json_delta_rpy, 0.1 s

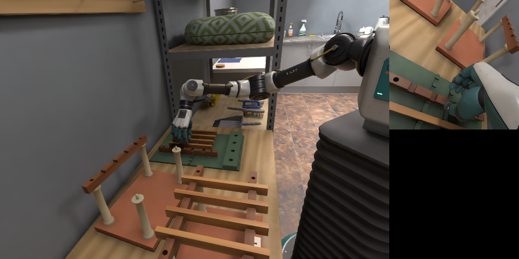R 457 -533 92, -1 1 -100, 74 67 0, 26, tips 15 26 125, 21 67 125, 4 67 125, -12 68 122, -28 70 109. Base. Camera 747 239 583, -35 -81 -47, -90 44 -9

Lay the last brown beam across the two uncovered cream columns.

{"arm": {"position": {"x": -1.3, "y": -0.1, "z": -3.7}, "rotation": {"roll": -0.3, "pitch": -0.3, "yaw": 1.9}}}
